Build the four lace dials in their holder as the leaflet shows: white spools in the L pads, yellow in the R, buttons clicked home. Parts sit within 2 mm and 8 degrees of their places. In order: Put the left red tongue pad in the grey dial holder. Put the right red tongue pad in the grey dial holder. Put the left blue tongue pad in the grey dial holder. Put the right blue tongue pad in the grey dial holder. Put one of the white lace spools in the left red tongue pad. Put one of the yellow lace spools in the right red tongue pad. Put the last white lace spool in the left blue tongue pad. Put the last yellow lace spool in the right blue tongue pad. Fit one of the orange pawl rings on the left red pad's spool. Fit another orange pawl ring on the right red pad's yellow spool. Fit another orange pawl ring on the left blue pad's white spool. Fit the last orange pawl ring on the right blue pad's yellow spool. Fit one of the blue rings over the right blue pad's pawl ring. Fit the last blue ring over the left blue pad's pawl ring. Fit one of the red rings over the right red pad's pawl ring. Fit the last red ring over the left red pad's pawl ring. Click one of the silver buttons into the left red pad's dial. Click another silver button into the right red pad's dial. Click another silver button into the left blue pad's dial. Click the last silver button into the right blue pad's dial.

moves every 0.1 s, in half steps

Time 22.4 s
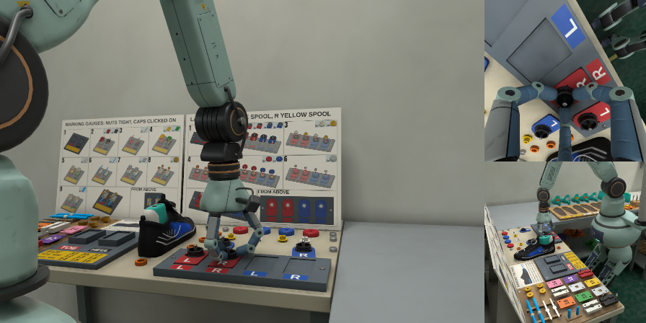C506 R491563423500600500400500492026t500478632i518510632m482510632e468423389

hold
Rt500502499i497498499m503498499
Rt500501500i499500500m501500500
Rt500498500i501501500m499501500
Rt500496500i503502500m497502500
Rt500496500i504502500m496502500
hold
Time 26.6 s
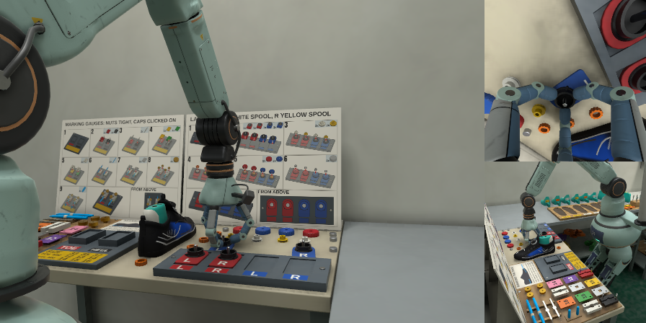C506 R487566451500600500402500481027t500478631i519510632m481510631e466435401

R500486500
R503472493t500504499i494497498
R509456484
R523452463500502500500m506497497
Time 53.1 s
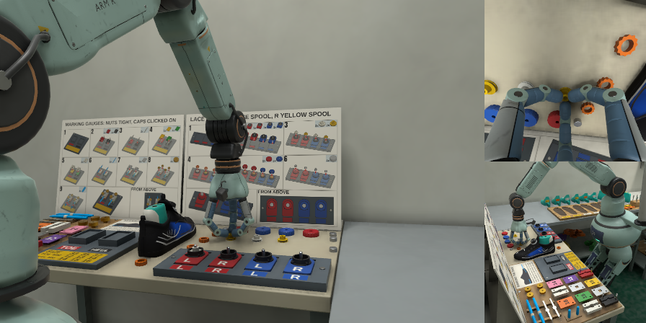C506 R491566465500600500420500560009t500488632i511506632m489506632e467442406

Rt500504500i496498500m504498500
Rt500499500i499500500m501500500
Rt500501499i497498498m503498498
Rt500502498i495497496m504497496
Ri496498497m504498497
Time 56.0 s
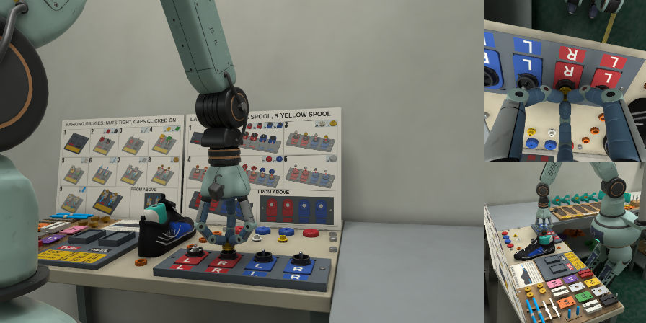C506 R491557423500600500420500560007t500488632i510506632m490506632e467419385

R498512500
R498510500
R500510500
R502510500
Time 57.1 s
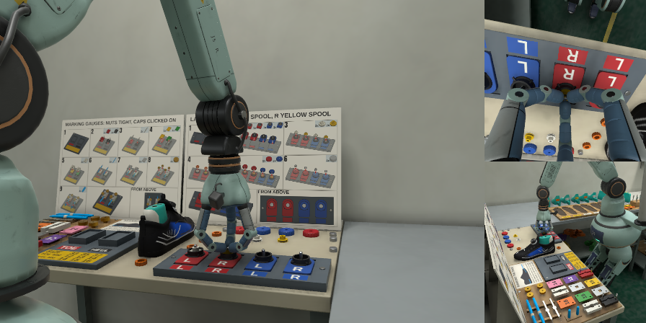C506 R491560423500600500420500560007t500488632i510506632m490506632e468421387

Rt500499500i501500500m499500500
Rt500497500i502501500m498501500
Rt500496500i504502500m496502500
hold
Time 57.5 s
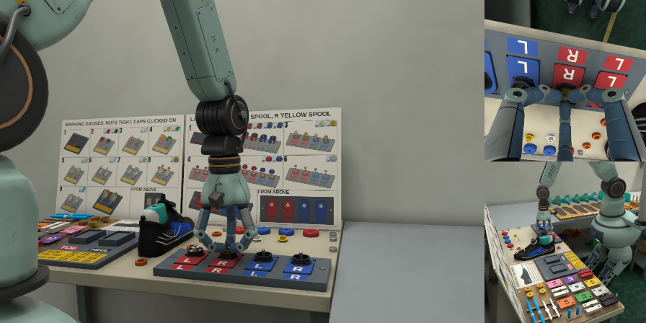C506 R491560423500600500420500560011t500486632i512507632m489506632e468421387

Rt500498500m497502500
Ri501501500
hold
R501494504
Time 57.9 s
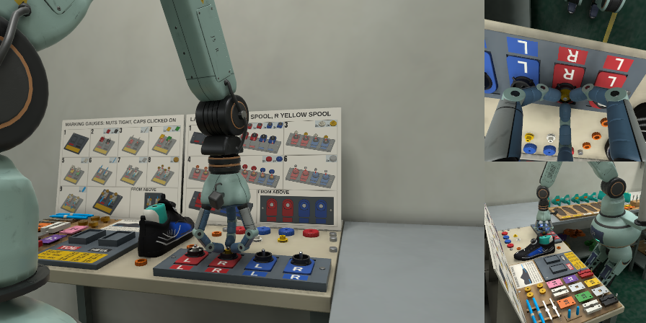C506 R491560423500600500420500561016t500484632i514508633m486508632e468421387

R504486507
R509484523
R517486544
R525492566
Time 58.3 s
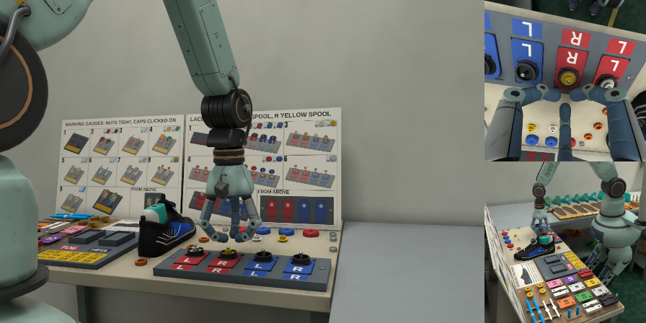C506 R494557430500600500420500560016t500484632i514508633m486508632e467422387

R533496583
R537500593
R537502593
R534506587
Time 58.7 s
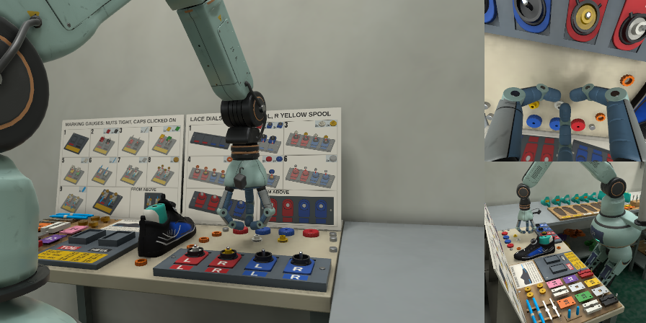C506 R501557448500600499420500561016t500484632i514508633m486508632e471431396

R529508572
R521512553
R513516534
R505512517
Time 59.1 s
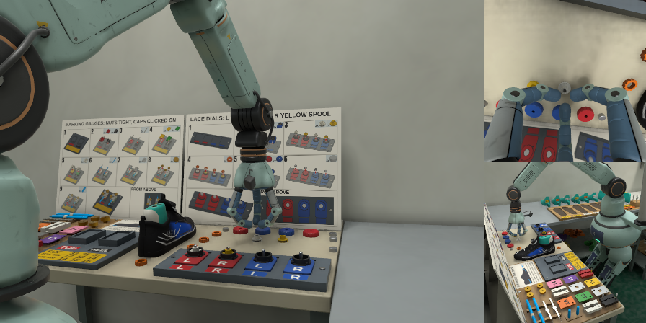C506 R505560460500600499420500560016t500484632i514508633m486508632e474440402

hold
hold
R500502498
R502508500
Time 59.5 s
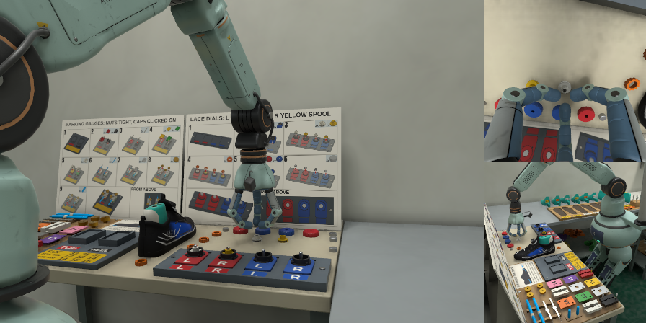C506 R505561460500600500420500560016t500484632i514508633m486508632e474441402

R502514500
R500520500
R500522500
R500516500
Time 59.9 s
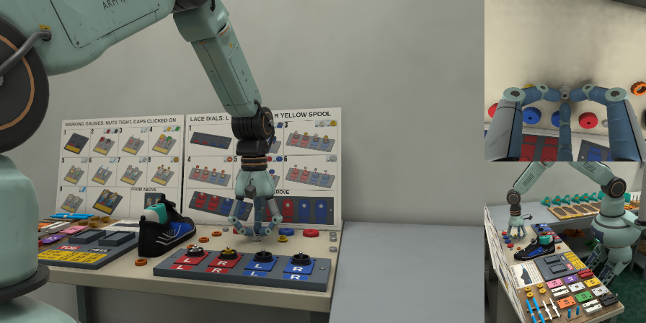C506 R506565460500600500420500560016t500484632i514508633m486508632e475443404

R500510500
R500506500
hold
hold
Rt500505500i496498500m504498500
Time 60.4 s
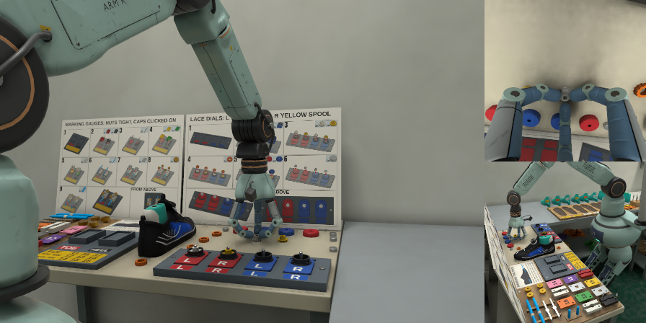C506 R506566460500600500420500560016t500484632i514508633m486508632e475444404

hold
Ri496497500m504498500
Rt500504500i496497500m504498500
Rt500499500i499500500m501500500
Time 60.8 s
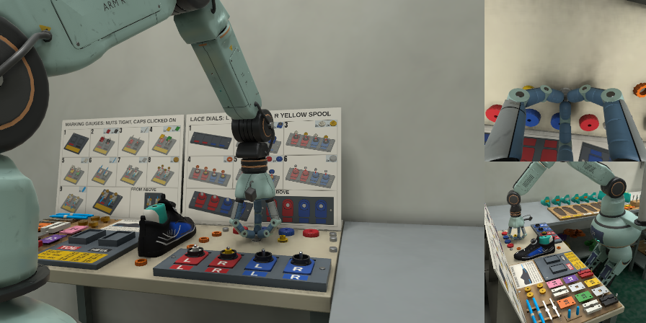C506 R506566460500600500420500560008t500489633i510506633m489506633e475444404

Rt500501498i497498497m503498497
R500500500t500502498i495497496m504497496
R500492498m504498497
R500482492t500503498
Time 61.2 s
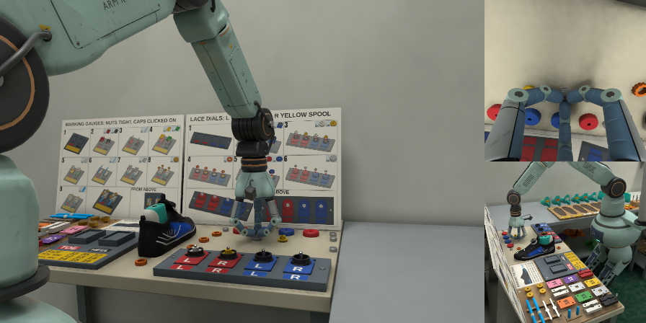C506 R506564460500600500420500560007t500488632i510506632m489505632e475443404

R501472475
R501466453
R502464428
R504464407i497498497
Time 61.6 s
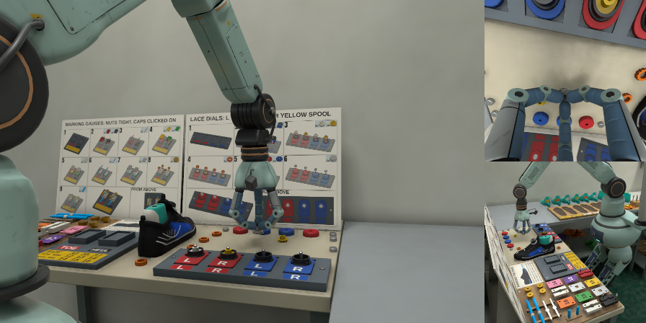C506 R506557448500600500420500560007t500488632i510506632m489506632e474434397

R504468397t500504498i496497497m505498497
R502474398t500504497i495497496m506497496
R503480404t500505497i494496496
R503486414
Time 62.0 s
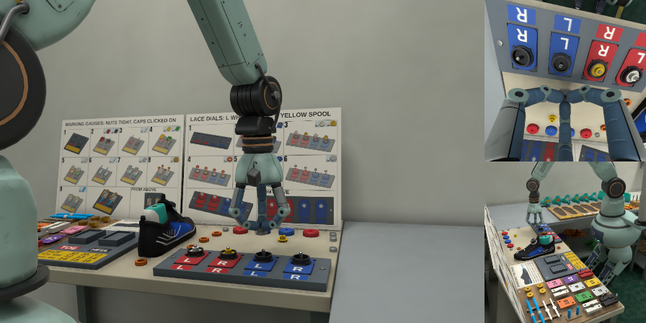C506 R507552426500600501420500561007t500488632i509506632m489506632e472422385

R501498434i496497497m505498497
R501510455t500504497
R502518479
R501518496
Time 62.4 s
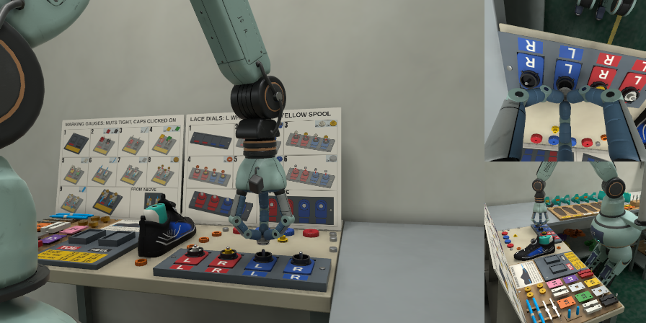C506 R507554418500600500420500560007t500489632i509506632m489506632e473419381

R500510500
hold
hold
R500502500
R500504500
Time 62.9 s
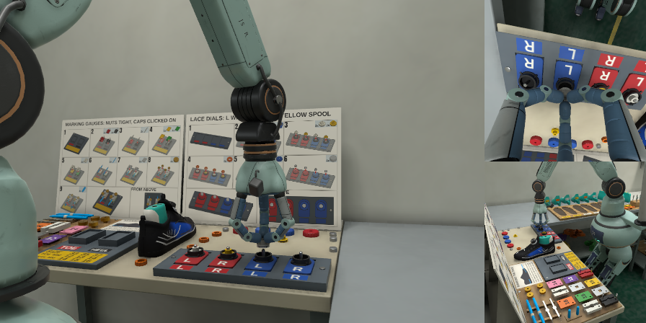C506 R507555418500600500420500561007t500489632i509506632m489506632e474420382

R500506498
R500510498
R500512500
R500512502
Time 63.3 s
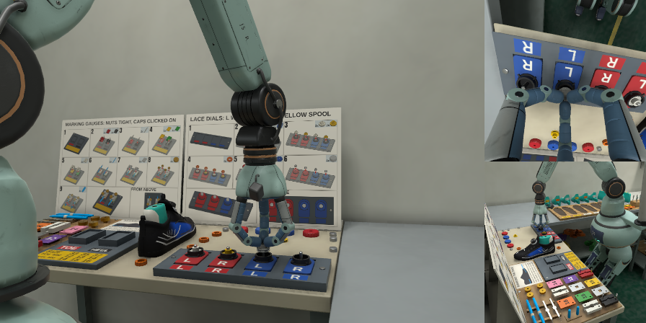C506 R507557417500600500420500560007t500489632i509506632m489506632e474421383

R500510500
R500510500
R500512500
R500510500
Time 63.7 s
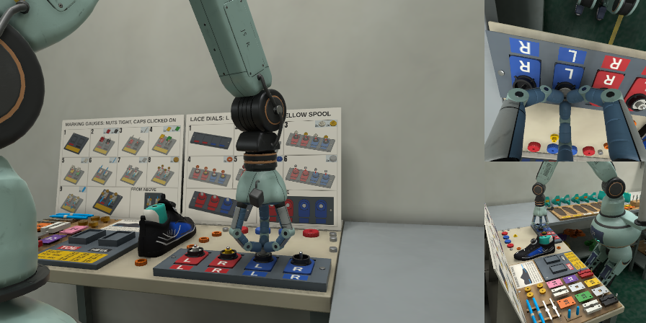C506 R507559418500600500420500560007t500489632i509506632m489506632e475423384

R500508500
Ri497496498
hold
hold
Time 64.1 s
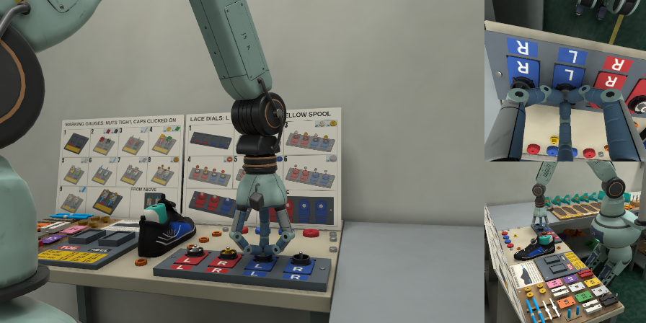C506 R507560418500600500420500560007t500489632i510506633m490506632e476423384

Rt500503498i498497498m504498498
Rt500501499i499499499m501499499
Rt500499500i501501500m499501500
Rt500496500i503502500m497502500
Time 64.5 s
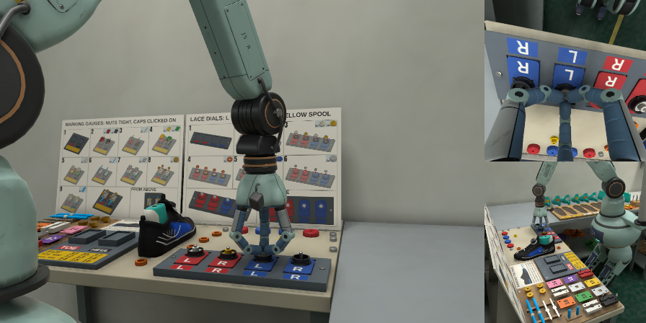C506 R507560418500600500420500560007t500488632i510506632m489506632e476423384

Ri504502500m496502500
Rt500497500i504502500
hold
Rt500499500i501501500
R500498502
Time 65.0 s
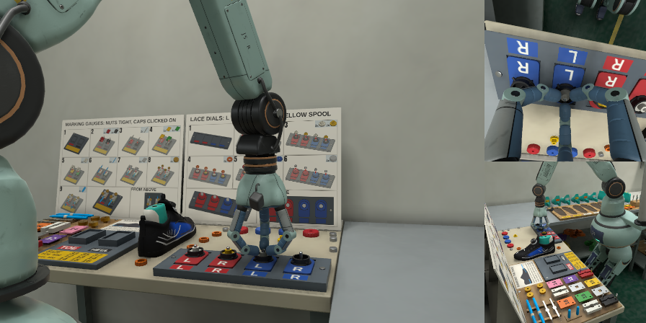C506 R507560418500600500420500560016t500484632i514508632m486508632e476423384

R503492505
R505486515
R511486536
R518492558
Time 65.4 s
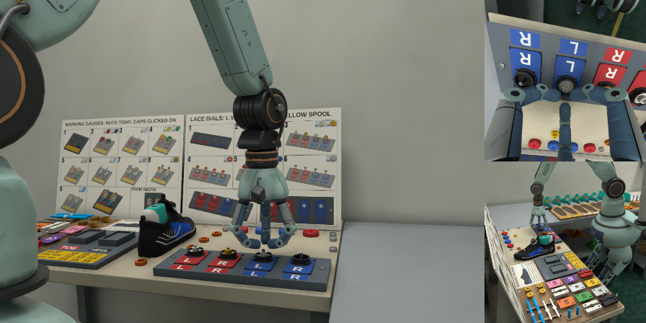C506 R509558422500600500420500561016t500484632i514508632m486508632e475423385

R526498578
R529502592
R532504598
R531506596
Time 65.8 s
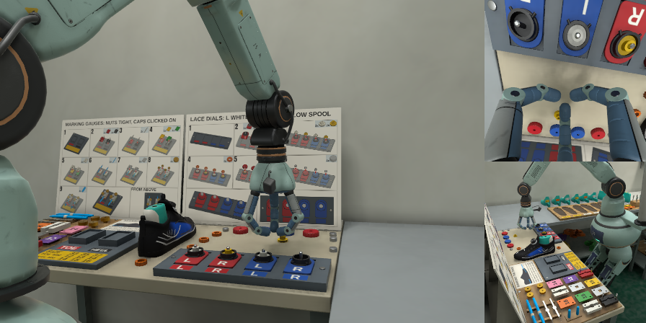C506 R515558441500600499420500560016t500484632i514508632m486508632e478432393

R527508584
R522508569
R515508546
R510506529
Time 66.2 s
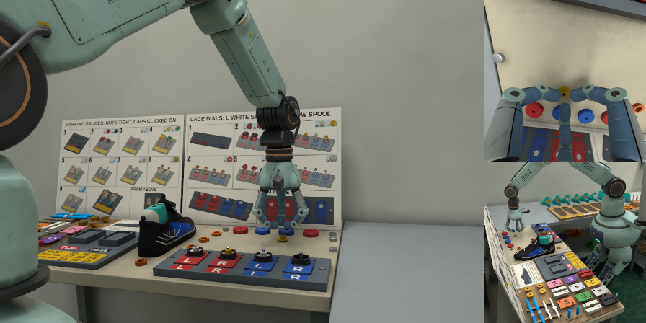C506 R519560456500600499420500561016t500484632i514508632m486508632e481443400

R505504513
hold
R500500500
hold
R500502500
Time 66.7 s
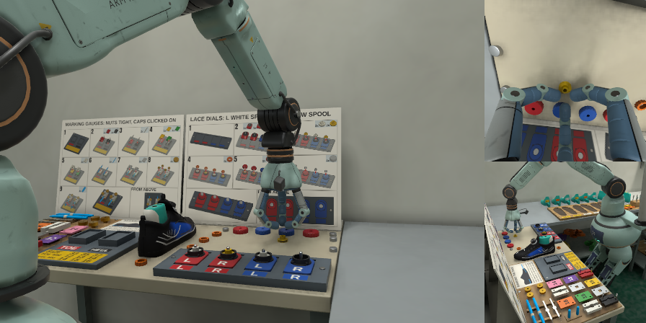C506 R520560458500600500420500560016t500484632i514508632m486508632e481444401

R500508500
R500516500
R500520500
R500520502
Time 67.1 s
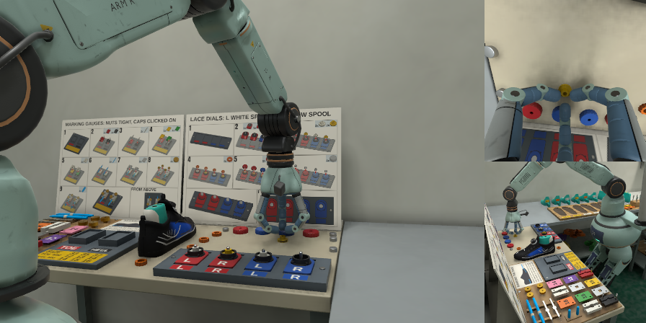C506 R520563458500600500420500560016t500484632i514508632m486508632e481446402

R500516502
R500512500
hold
hold
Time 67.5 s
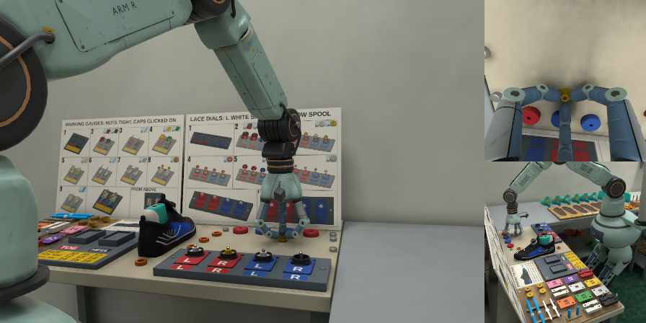C506 R520566458500600500420500560016t500484632i514508632m486508632e482448402

Rt500501500i499499500m501500500
Rt500505500i496498500m504498500
hold
Ri496498500m504498500
Rt500504500i496497500m504498500
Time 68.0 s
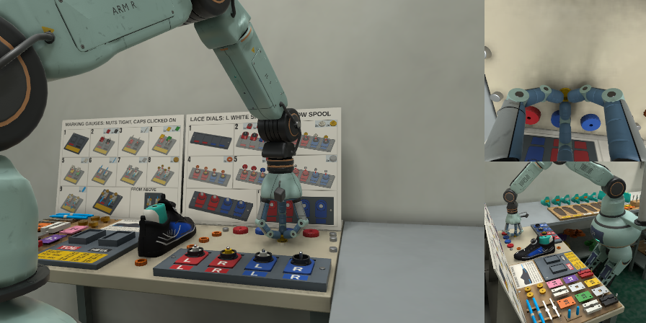C506 R520566458500600500420500560008t500488632i511506633m489506632e482448402

Rt500499500i499499499m501500499
Rt500501499i497498497m503498497
Rt500502498i495498496m504498497
Ri496498497
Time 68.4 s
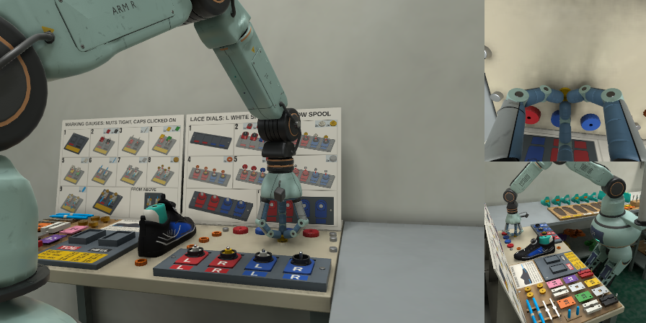C506 R520566458500600500420500560007t500488632i510506632m490506632e482448402

R500496500t500503498m504498497
R502488498t500504498i495497497m505497497
R502476489t500504497i495497496m506497496
R502466477i494496496m506496496
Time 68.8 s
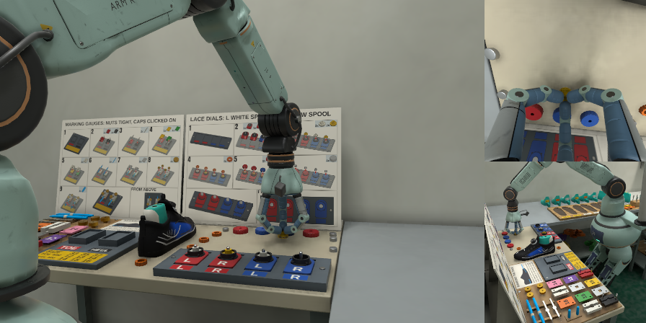C506 R520562456500600500420500560007t500489632i510506632m490506632e481445401

R503464455
R504468430
R506474417t500505497
R507480411
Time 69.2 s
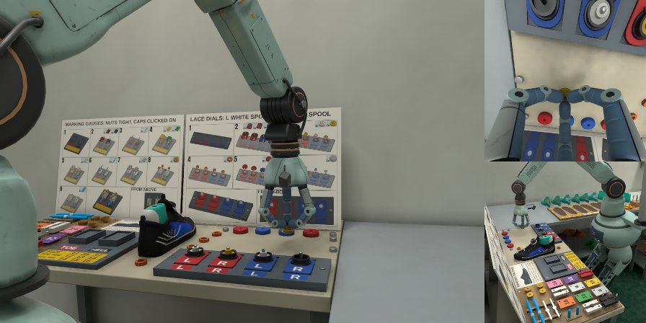C506 R522555441500600501420500561007t500488632i510506632m489505632e481434393

R506484409
R507486411
R506488415
R507492421
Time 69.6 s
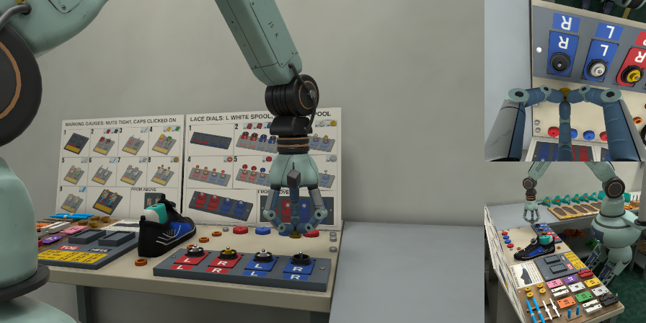C506 R523552421500600501420500560007t500488632i510506632m489505632e480425383

R506496438
R503502455
R500508471
R502514489
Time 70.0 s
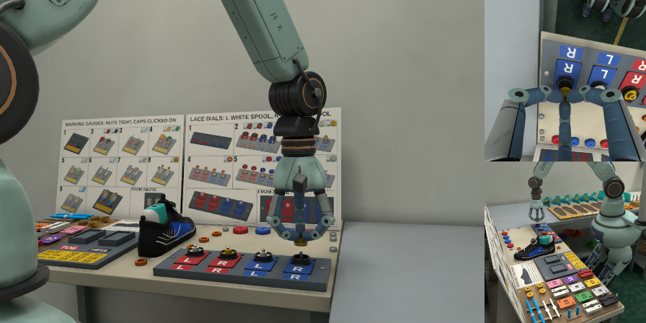C506 R524553413500600500420500561007t500488632i510506632m489505632e481422379

R502514498
hold
hold
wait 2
R498504500
